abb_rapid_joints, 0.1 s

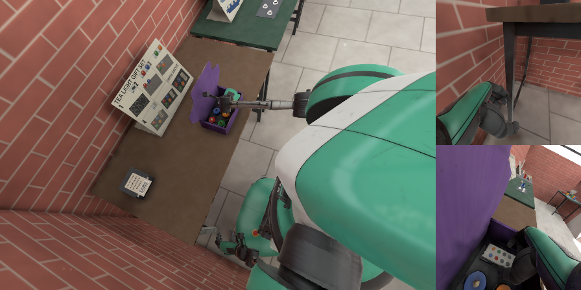R joints 11 29 -20 77 -13 -80 114, 465 -429 866, 25 -8 -97, -2 -100 8, 29, tips 15 17 124, 15 77 126, 6 45 62, -10 42 56, -22 42 51. L joints -18 2 -3 47 12 20 43, 236 198 631, 36 -44 -82, -77 -64 1, 46, tips 15 -16 125, 21 -77 125, 4 -77 125, -12 -78 122, -27 -80 109. Torso joints 445. Base. Camera 137 110 1784, 27 -29 -92, -91 -40 -14
T_ROB_R: MoveAbsJ [11.2,29.2,-20.1,77.5,-12.8,-79.7,114.3], vmax, fine, tool0;
T_ROB_R: g_MoveTo 28.6;
T_ROB_R: Set_thumb [15.0,17.1,124.1];
T_ROB_R: Set_index [14.6,76.8,125.6];
T_ROB_R: Set_middle [6.5,44.6,62.5];
T_ROB_R: Set_ring [-10.0,42.3,56.2];
T_ROB_R: Set_little [-21.7,41.7,50.8];
T_ROB_L: MoveAbsJ [-18.0,2.2,-3.4,46.6,11.9,20.3,43.0], vmax, fine, tool0;
T_ROB_L: g_MoveTo 46.1;
T_ROB_L: Set_thumb [15.0,-16.2,124.7];
T_ROB_L: Set_index [21.0,-77.2,125.4];
T_ROB_L: Set_middle [4.1,-77.3,125.3];
T_ROB_L: Set_ring [-12.4,-78.0,121.6];
T_ROB_L: Set_little [-27.5,-79.5,109.1];
Set_torso [445.4];
Set_base [0.0,0.0,0.0];

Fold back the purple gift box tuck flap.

T_ROB_R: MoveAbsJ [8.6,31.3,-18.0,87.2,-11.4,-86.2,111.6], vmax, fine, tool0;
T_ROB_R: g_MoveTo 28.7;
T_ROB_R: Set_thumb [15.1,16.9,123.7];
T_ROB_R: Set_index [14.6,76.7,125.6];
T_ROB_R: Set_middle [6.5,43.6,68.5];
T_ROB_R: Set_ring [-10.0,40.4,62.2];
T_ROB_R: Set_little [-20.7,39.7,55.8];
T_ROB_L: g_MoveTo 46.3;
T_ROB_L: Set_thumb [15.1,-16.0,124.7];
T_ROB_L: Set_index [20.9,-77.6,125.5];
T_ROB_L: Set_middle [4.1,-77.4,125.3];
T_ROB_L: Set_ring [-12.5,-77.5,121.6];
